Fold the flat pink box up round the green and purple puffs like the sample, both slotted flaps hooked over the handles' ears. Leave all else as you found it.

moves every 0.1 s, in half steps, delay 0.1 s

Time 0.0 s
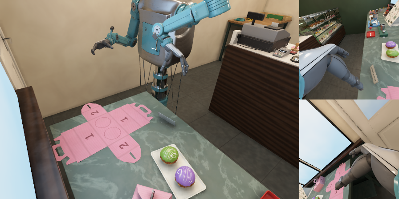C536 R430599521535507406407513466096t515488623i521606624m504606625e464619637 L533598449485589458406500533096t515512623i521394624m504394625e572522456

hold
R500502500 L500502500
Re501490502 Le494494498
Re502480507 Le490486497
Re504470509 Le484482498
Re504464509 Le482480497
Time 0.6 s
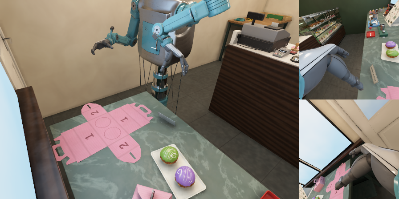C536 R430599521535506406407513466096t515488623i521606624m504606625e465615638 L533598449486589458406500533096t515512623i521394624m504394625e570519455

Re504460509 Le480478497
Re502458509 Le480478497
Re500460508 Le480478497
R500500500e498464506 L500500500e484480498
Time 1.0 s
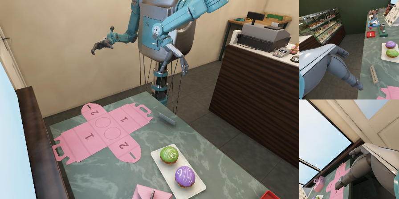C536 R430599521535507406407513466096t515488623i521606624m504606625e465607640 L533598449486589458406500533096t515512623i521394624m504394625e566514455

Re499470504 Le488484499
L500498500
R500498500e499490502 Le496494499
hold
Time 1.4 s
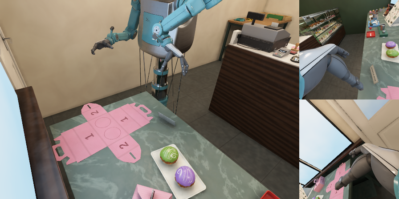C536 R430599521535507406407513466096t515488623i521606624m504606625e465602640 L533598449486589458406500533096t515512623i521394624m504394625e564512455

R500498500
hold
hold
hold
B501503501
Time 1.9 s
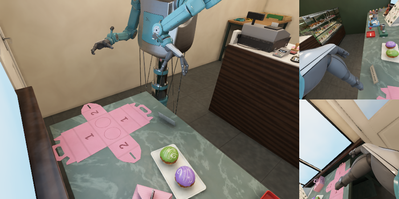C536 R430599521535507406407513466096t515488623i521606624m504606625e465602640 L533598449485589458406500533096t515512623i521394624m504394625e564512454

B504509505
B508518511
B512528516
B516537520
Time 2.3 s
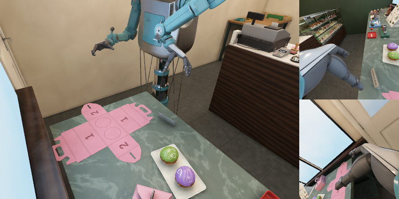C536 R433599511537506407408513464096t515488623i521606624m504606625e465602631 L539598442487589457405500530096t515512623i521394624m504394625e570512448

B518544524
B520550528
B522555531
B524559533
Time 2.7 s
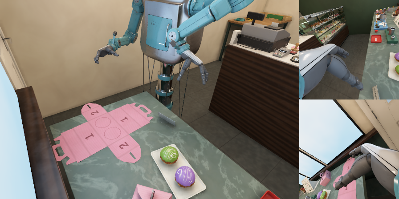C536 R447599481545506411411513456096t515488623i521606624m504606625e468602603 L558598421490589456402500522096t515512623i521394624m504394625e588512429

B525561533
B525561534
B524560534
B523558532
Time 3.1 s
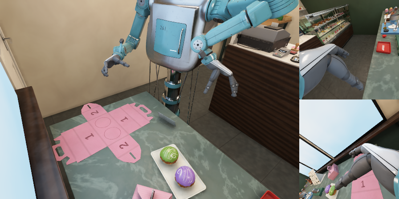C536 R467599444554507416416513447096t515488623i521606624m504606625e476602568 L584598397495589456401500512096t515512623i521394624m504394625e613512409

B522554530
B520549528
B518543524
B515536520
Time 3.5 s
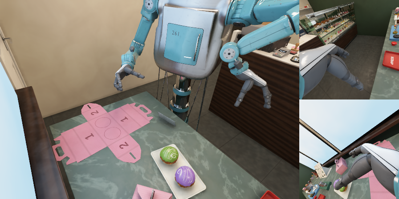C536 R487599416561507421421513440096t515488623i521606624m504606625e485602541 L608598379499590455400500503096t515512623i521394624m504394625e635512393

B512527515
B508518510
B504509505
hold
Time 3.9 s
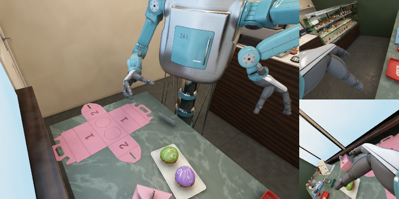C536 R496599406564507423423513437096t515488623i521606624m504606625e489602530 L617598372500590456400500499096t515512623i521394624m504394625e644512388

hold
hold
hold
hold
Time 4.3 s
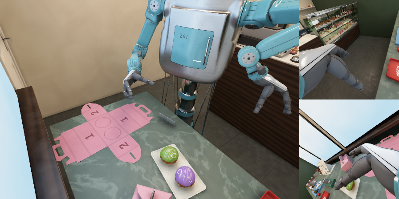C536 R495599406564507423423513437096t515488623i521606624m504606625e489602530 L617598373500589455400500500096t515512623i521394624m504394625e644512388

hold
hold
R485512502505504505500t500503501i500497501m500497500 L499500502505486512500t500497501i500503501m500503500e508484508
R470524504511506511500t500508501i500492501m500491500 L500500506509472526500t500496501m500502500
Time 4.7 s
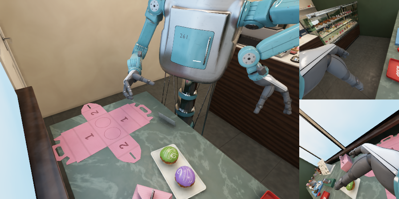C536 R494599406563508423422513438096t515488623i521605624m504606625e489602530 L617598373499590457400497496096t515512623i521395624m504394625e645511389

R459534507517508515500t500512501i500489501m500488500 L500500508513460535500t500486504i500509503m500505501
R452538507518510518500t500504501i500496501m500498500 L499500510517452542500t500498501i500503501m500502500
R450542507517510519500t500513502i500491501m500496500 L497502512519442549500t500502500i500499500
R448544506517510519500t500503500i500497500m500497500 L494502513523436552500i500497499
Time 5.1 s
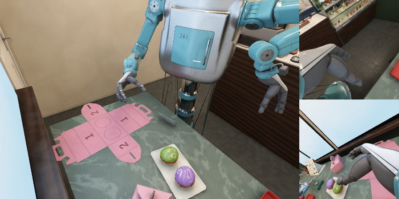C536 R484608408556525421417510445084t515498625i521596626m504598625e488602531 L616598376485592464413471461092t515506625i521400626m504398626e660514396

R448542506519512520500t500510500i500494500m500495500 L492504514527432553500
R448542506520512518500t501518500i500491501m500493500 L488506513526432555500
R451542505518512518500t500497499i500502499m500499500 L486510513527430553500
R451542505517510519500 L482510512529430552500
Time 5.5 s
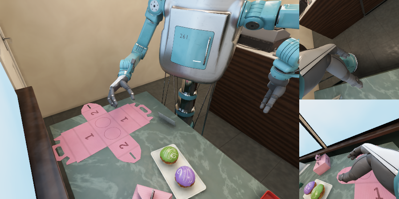C536 R473618409545543421412505453061t516513626i521587627m504591625e488602529 L613599379466589469459456420094t515509624i521401626m504398625e676528407

R451542505519510520500 L479512509532432550500
R451542505519512520500 L476512506534432549500
R450542507517512519500 L474514505538432548500e525558551
R451542505517510519500t500499500 L470516504538432548500e519552549
